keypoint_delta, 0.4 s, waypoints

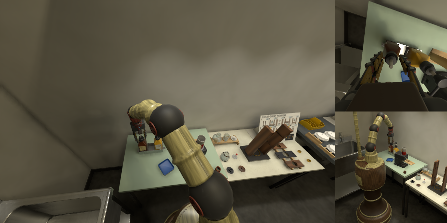R -206 775 539, 0 100 1, 90 0 43, 53. Base. Camera 1745, 0 68 74, 100 0 0

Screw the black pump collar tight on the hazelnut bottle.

R501500500549500460447499540 B500500500
